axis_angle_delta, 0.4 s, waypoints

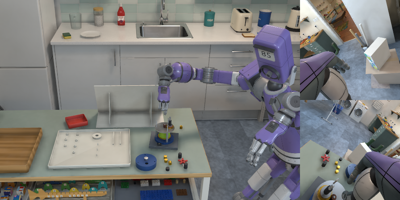R 509 -319 203, 0 0 -100, 33 94 0, 8, tips 16 29 123, 16 62 124, 6 43 73, -10 40 65. L 362 385 397, 0 0 -100, -94 -34 0, 96, tips 15 12 123, 21 -106 124, 4 -106 125, -13 -107 122. Base. Camera 1018 1305 1169, -22 -86 -47, -97 24 2

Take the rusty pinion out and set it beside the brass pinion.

right position: -0.1 -0.1 -8.6; rotation: -0.36 0.70 -0.62 0.1; gripper: 1.4; thumb: -0.1 -0.3 0.1; index: -0.1 0.5 0.1; middle: 0.0 0.0 0.1; ring: 0.0 0.0 0.2
left position: 0.0 0.0 0.0
base: 0.0 0.0 0.0
